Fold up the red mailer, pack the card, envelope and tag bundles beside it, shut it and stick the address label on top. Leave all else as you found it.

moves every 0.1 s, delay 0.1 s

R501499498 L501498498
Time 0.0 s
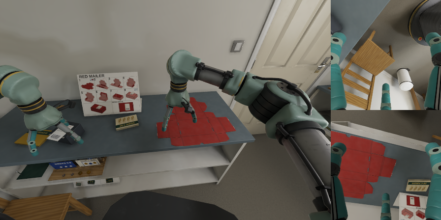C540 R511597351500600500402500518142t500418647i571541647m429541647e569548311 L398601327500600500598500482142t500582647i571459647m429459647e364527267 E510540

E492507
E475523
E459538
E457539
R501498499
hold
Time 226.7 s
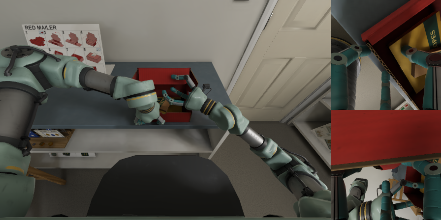C549 R506582350420493560470591471060t500462646i533519647m467519646e605614277 L484612335501593538501462593060t500538647i533481646m467481646e415543321 E500549

R513492472493501500500t500507499e505508481 L498508499
R517489476491503499500 L498500499
R521487481487505499500t500502500 L498490498t500494499
R525484488483507498500t500501500 L496479497
R528482492479508497500t500499500 L493467494
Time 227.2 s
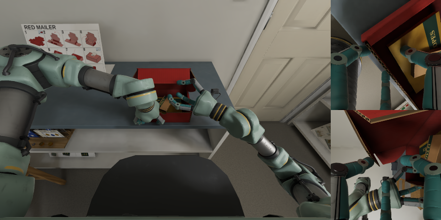C549 R512579341422500563470587462057t500467646i533519647m467519646e607616271 L483611335501593536502464593058t500535647i533481646m467481646e414542320 E500549

R530480494478509497500t500498500 L489457492t500501500
R530481495477509497500t500497500 L485453491499499499500t500504500
R530482498476509497500t500497500e523456522 L480454495498496497500t500505500
R529483500476510497500t500497500e524449522 L475457500496493495500
R526484502476510497500e521448523 L469462507494489492500
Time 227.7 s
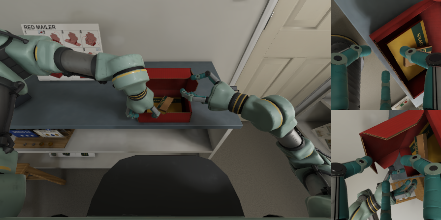C549 R525573340431525568466572440059t500463646i533519647m467519646e616601278 L477594332502594533498467594060t500538646i533481646m467481646e406532315 E500549

R523485505477510496500 L464466513493486489500
R519488510477510496500 L461469518492483487500
R517490514477510496500 L459471521491482486500
R514492518477510497500 L459472522491482486500
R512493521477509497500 L459472522490482486500
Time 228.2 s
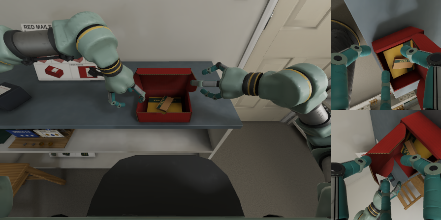C549 R533569344442549565459552425060t500462646i533519647m467519646e619584288 L463581339511597523473480594060t500538646i533481646m467481646e390532305 E500549

R511494522476509497500 L459472522491481486500
R510494523476509497500 L459472522491481486500e477500479
R511494523477510497500 L458472522491481486500
R510494523477510497500 L459472522491481486500
R511495523477510496500 L463474523491482487500
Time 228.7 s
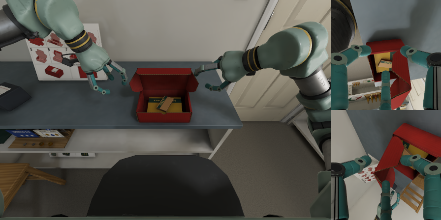C549 R537568352450568554452531418060t500462646i533519647m467519646e616574296 L450572347523596516451497587060t500538646i533481646m467481646e382533297 E500549

R511495524477510496500 L471477526492484488500
R511495524477510497500 L486483533494487491500
R511495524477510497500 L502490540496491493500
R511495524477509497500 L520497547
R512496524477510497500 L530502550499497498500
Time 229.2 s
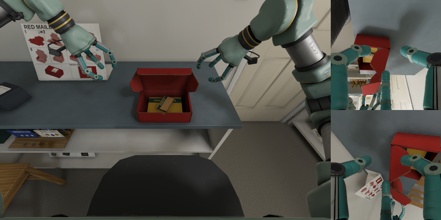C549 R542567362460585534441504419060t500462646i533519647m467519646e609559305 L443565361535593512436514575060t500538646i533481646m467481646e384532299 E500549

R512496524477510497500 L527503538
R511496522478509497500 L517502522
R508495516484507497500
L501499500
hold
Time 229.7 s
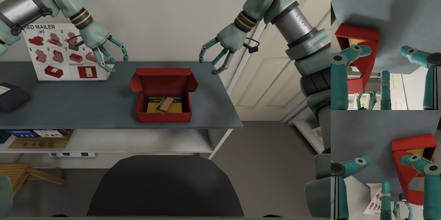C549 R546566369466593514433486427060t500462646i533519647m467519646e601547310 L450566371535593512435515574060t500538646i533481646m467481646e393531306 E500549

hold
hold
hold
hold
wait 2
L501499498
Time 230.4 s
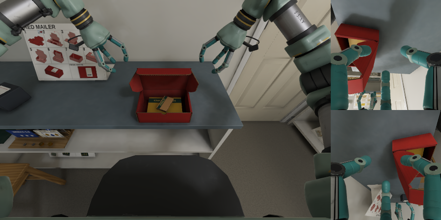C549 R546566369466593514432486428060t500462646i533519647m467519646e600547311 L450566371535593512435515575060t500538646i533481646m467481646e393531306 E500549

hold
hold
hold
R488507496504500501500 L512506495504500500500
R476514493507499501500 L523513492507500500500
R467519490509499500500 L533518489509500500500
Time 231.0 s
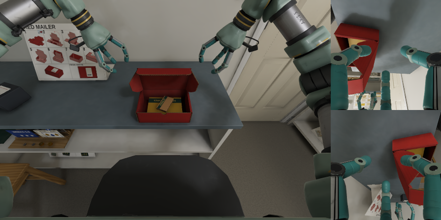C549 R544568369466593516432488427060t500462646i533519647m467519646e600549311 L453568370535593515435512575060t500538646i533481646m467481646e392533306 E500549

R465517490508499500500 L535516488508500500500
R467511491506500500500 L533511489506499500500
R470505492 L530506490
R473502491 L527502490
R477501490 L524501490
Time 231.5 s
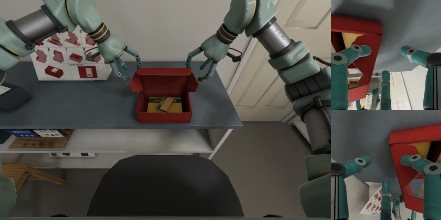C549 R532573366466591523433494426060t500462646i533519647m467519646e598555312 L464573367534591522434507575060t500538646i533481646m467481646e393536308 E500549

R479501489 L521501490
R481501489501500500500e489508505 L519501490
R481501490 L519501490501501500500
R482501491502500500500 L518501490502501500500
R487503489504500500500i499502500 L513503488504500500500i498499500
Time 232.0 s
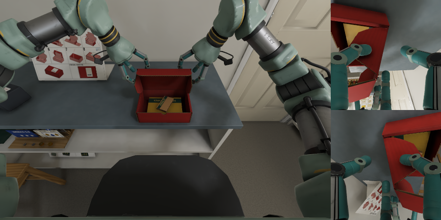C549 R524574363466591524432494426060t500462646i534517647m467519646e593557315 L473574363534591523435506575060t500538646i535482646m467481646e397537310 E500549

R492506485506500500500i498503500 L508506485506500499500i498498500
R497509482507500501500i498504500 L503509483507500499500
R499511481507500501500 L500511482507500499500i497497500
R501512482507500501500i498505500 L499512482507500500500
R501513484506500500500i498505500 L499513483506500500500i497496500
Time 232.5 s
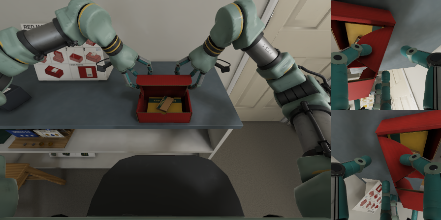C549 R522577358466589531433500426060t500462646i534517646m467519646e594561314 L474577358535589529435501576060t500538646i534482646m467481646e394539309 E500549

R501509488505500500500i498504500 L500509487505500500500i498497501
L500505492i498497501
R500501496501500500500
R500500498 Li499497500
hold
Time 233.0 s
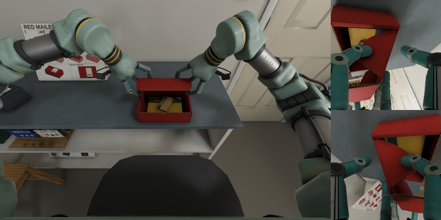C549 R522580355466587535433504426060t500462646i532520646m467519646e597565312 L474580355535587534435497576059t500538646i532481647m467481646e390542307 E500549

hold
R502505493499497499500 L499505493499503501500i500498500
R503511488497494498500i499501500 L499510488497506502500m501501500
R504517485495490497500 L498517485495510503500i501498500
R503520486494487496500m501500500 L498520486494512504500
R502523490493485496500i500500501 L498523490493515504500i500499500m501500501
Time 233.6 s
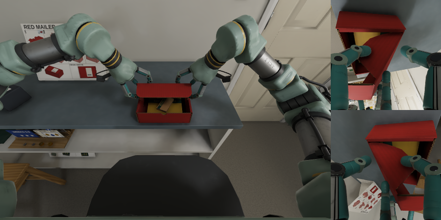C549 R523584351466589529439502421062t500462646i533520647m465518647e599567311 L473584351535589528441498581061t500538646i533480647m466482646e390544307 E500549

R501524493492483496500m504501500 L499524493492516504500m502499501
R501525497490482496500 L500525497490518504500i499500500
R501522499490483497500m504501500 L500522499490516503500i499501500
R503507500496493499500i498499499m504500500 L498507500496507502500m502500500
R506489500503505501500i499499499 L495489500503496500500i500502500
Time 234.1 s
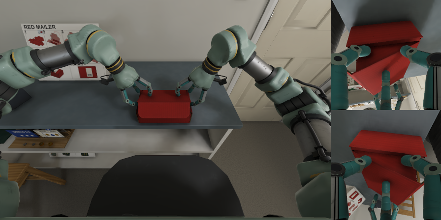C549 R523593349465593512457495410061t500462646i533520648m466520647e598569311 L473593350535593511458505591061t500538646i533480647m467481647e391546308 E500549

R512472501509515502500i500499499m504499500 L490474501509487498500m502500499
R517462501510518503500 L485466502510484497500m501500499
R522453501508516503500e513482495 L484468507508488497500
R523449501505512502500m500499500 L485474512505496498500
R515449499501510500500m498500500 L489483518502506501500m499500500
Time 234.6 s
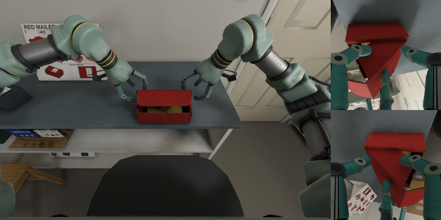C549 R530579351466590527441502419058t500462646i533519646m470519647e603563309 L468583352535590524446498584059t500538646i533481647m468481646e387543305 E500549

R503456496497509497500 L492490522500515503500
R484468494491511493500m498500500 L494496524498521504500
R469480493487513490500 L496498525498524505500
R458489493485515488500m499500500e447458525 L496499525497524505500
R455493493484516488500e444459522 L497499525498524505500
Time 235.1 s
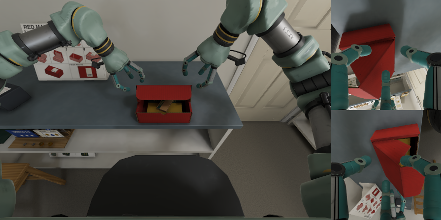C549 R526568349475594523431499427060t500462646i533519646m468519647e598551312 L466581360536592515465498594060t500538646i533481647m468481646e390540307 E500549

R454494492484516488500e441459518 L499500525498523505500
R455495492484516488500e439460514 L503501524498522505500
R456496492484515488500 L512506525498519504500
R457500493486514489500 L522511525499515503500
R460508493490511492500 L534518525500510502500
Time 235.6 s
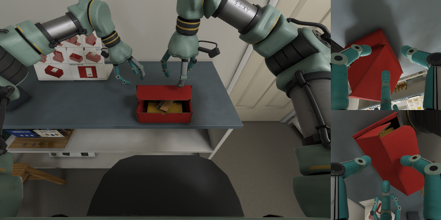C549 R509567346494600504417498444060t500462646i533519646m467519647e576535320 L467582370532595502494500600060t500538646i533481647m468481646e402536313 E500549

R464516493494507495500 L544524524
R475515494 L549528522500502501500
L550529518
L547530512
L542530506
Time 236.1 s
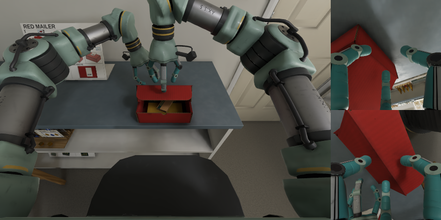C549 R498571344501600497413499451060t500462646i533519646m467519647e560534322 L483592379531595499501501600060t500538646i533481647m468481646e422540321 E500549

L537529501
L532527498
L523519494
L513510491
hold
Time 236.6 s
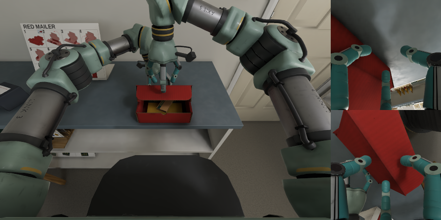C549 R498571344500600497413499451060t500462646i533519646m467519647e560534322 L496603379531595499501501600060t500538646i533481647m468481646e434547324 E500549

hold
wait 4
R501499499 Li500499499
hold
hold
R501505499t500493500i506503500m494503500 L501499496
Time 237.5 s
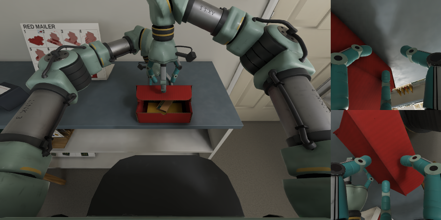C549 R498571344500600497413499451060t500462646i533519646m467519647e560534322 L497603378531595499501501600059t500538646i533482646m468481646e433548324 E500549

R501511500 L501499495500501500500
R501516500 L501499495
R501518501501500500500
R501518503502500500500 L501499497i500498501
R501518505504501500500
